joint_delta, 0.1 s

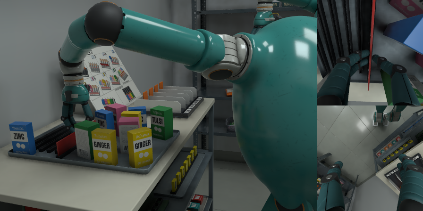R joints 113 83 -53 131 125 -103 -9, 310 -206 247, 0 -1 -100, 0 100 -1, 126, tips 0 -75 146, 12 74 147, -12 74 147. L joints 76 115 -76 102 -73 70 -136, 366 550 57, 0 0 -100, -77 -64 0, 7, tips 0 13 145, 12 -9 147, -12 -12 147. Torso joints 439. Base. Camera -626 830 400, 83 -48 -27, -51 -86 -4

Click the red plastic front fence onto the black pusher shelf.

L497499498501498494501493t500495500i500505499m500505500
